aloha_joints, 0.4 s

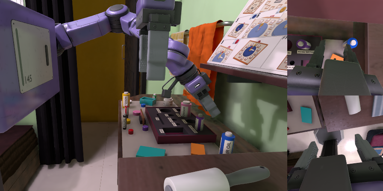R joints 151 46 54 119 -19 -101 89, 390 -167 297, 0 0 -100, 0 -100 0, 94. L joints 116 15 56 92 57 59 -114, 625 16 156, 63 -8 -77, -12 -99 0, 47. Torso joints 682. Base. Camera 331 -499 333, 14 96 -25, 99 -14 4
[2.021, 0.261, 0.982, 1.612, 0.997, 1.022, -1.997, 0.50, 2.637, 0.801, 0.939, 2.078, -0.324, -1.769, 1.552, 1.00, 0.682, 0.000, 0.000, 0.000]

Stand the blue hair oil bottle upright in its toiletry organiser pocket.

[1.904, 0.076, 1.008, 1.365, 0.998, 0.945, -2.039, 0.50, 2.638, 0.800, 0.940, 2.078, -0.323, -1.768, 1.553, 1.00, 0.682, 0.000, 0.000, 0.000]
